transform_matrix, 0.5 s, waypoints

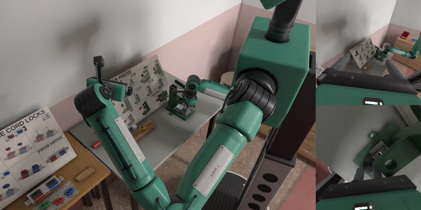R 392 -175 35, 9 7 -99, 61 -79 0, 24. L 501 331 569, 26 -88 -39, -97 -24 -10, 110. Base. Camera 96 883 1081, 30 -67 -68, -91 -42 1
right matrix: 0.785 0.614 0.088 0.392 0.609 -0.790 0.073 -0.175 0.114 -0.003 -0.993 0.035; gripper: 0.024
left matrix: 0.010 -0.966 0.260 0.501 -0.407 -0.241 -0.881 0.331 0.914 -0.097 -0.395 0.569; gripper: 0.110
base: 0.000 0.000 0.000

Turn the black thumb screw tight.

right matrix: 0.782 0.620 0.068 0.388 0.616 -0.785 0.073 -0.175 0.099 -0.015 -0.995 0.035; gripper: 0.037
left matrix: 0.009 -0.965 0.260 0.499 -0.407 -0.241 -0.881 0.330 0.913 -0.098 -0.395 0.570
